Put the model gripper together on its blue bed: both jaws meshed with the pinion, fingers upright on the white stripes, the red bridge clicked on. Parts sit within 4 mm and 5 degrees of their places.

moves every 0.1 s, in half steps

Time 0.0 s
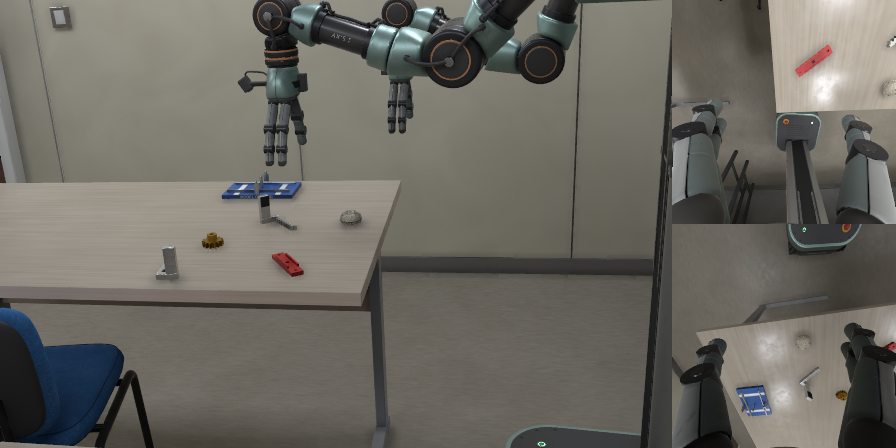C520 R534601692500600500474500403126t500425646i512574647m488574647e607568672 L476591600500600500526500597126t500575645i512426647m488426647e550550575

R502498498 L502498498
R502502500 L502502498
R502514500e496516502 L502514498e498514500
R502530500e496534500 L502532498e498532500
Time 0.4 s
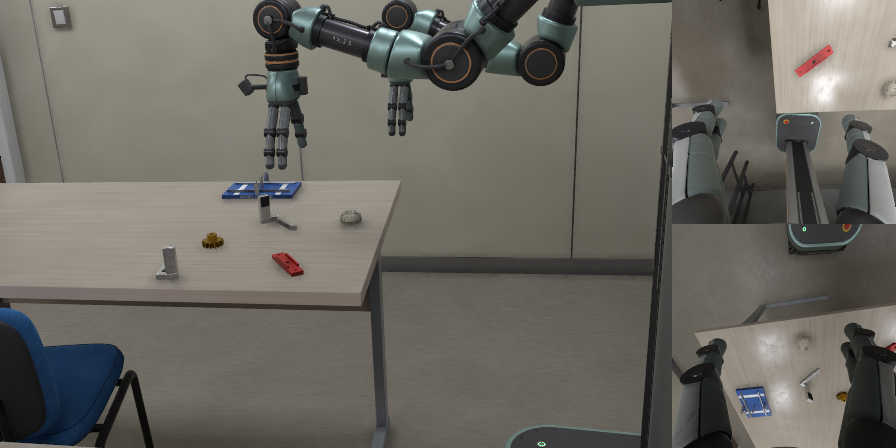C520 R534604692500600500474500403126t500425646i512574647m488574647e607570672 L476594600500600500526500597126t500575645i512426647m488426647e550551575

R502544498e498544500 L502546500e498542500
R500552498e500542498 L502550500e498542500
R502548498e500542500 L502546500e498542500
R502540500e498542500 L502540498e498540500
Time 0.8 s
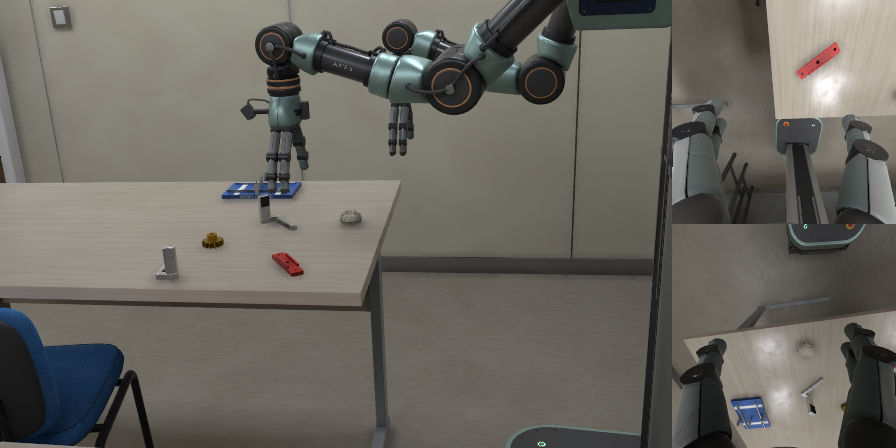C520 R534615691500600500474500403126t500425646i512574647m488574647e607579672 L476605600500600500526500597126t500575645i512426647m488426647e550560575

R502538500e498540502 L502538498e498540500
R502540500e498540500 L504540498e498540500
R502538500e498540500 L502538498e498538500
R502534500e496540500 L502534500e496538500
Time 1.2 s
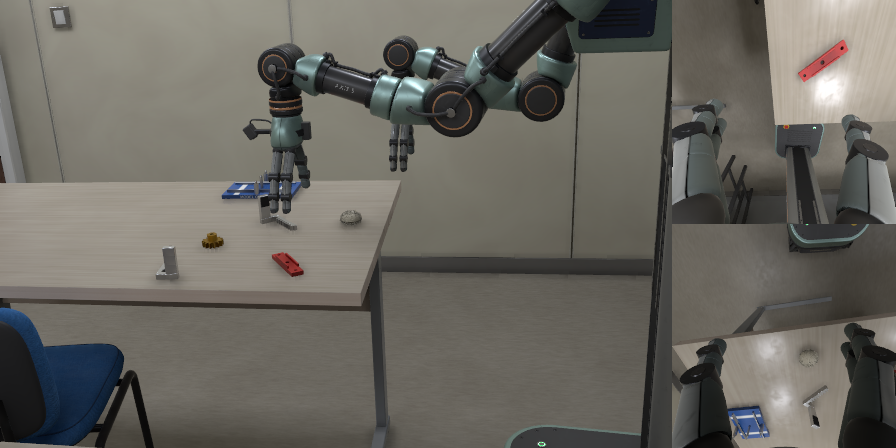C520 R534624692500600500474500403126t500425646i512574647m488574647e607588672 L476614600500600500526500597126t500575645i512426647m488426647e550570575

R502522498e494536502 L502522500e494534502
R502510498
L502500498
hold
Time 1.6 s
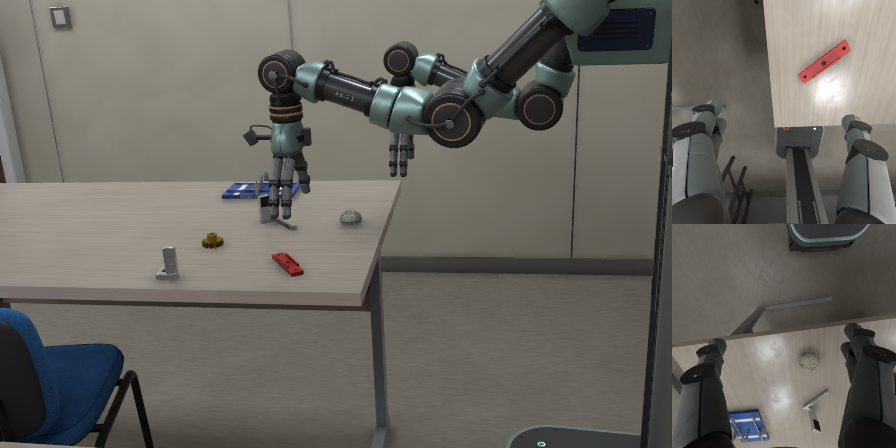C520 R534626692500600500474500403126t500425646i512574647m488574647e607593672 L476616600500600500526500597126t500575645i512426647m488426647e550574575

hold
hold
hold
B501499506
B504498516
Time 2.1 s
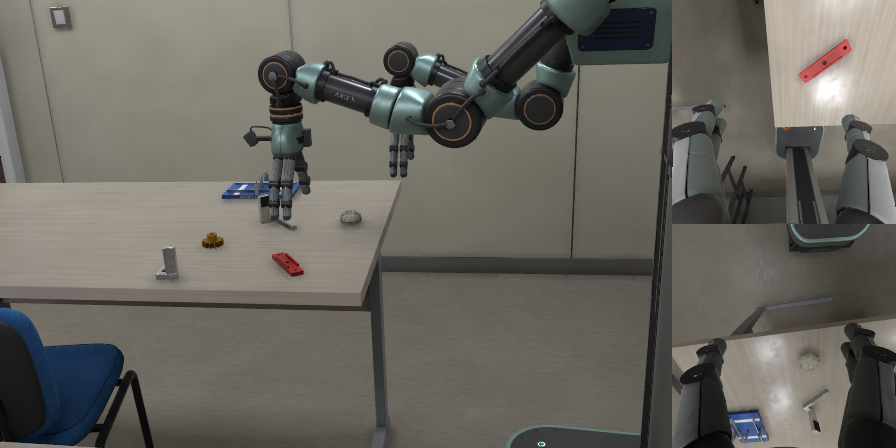C520 R533626691500600500475500403126t500425646i512574647m488574647e606593672 L476616600500600500525500597126t500575645i512426647m488426647e550574574

B507496527
B510494537
B512492547
R500498500 B514491556
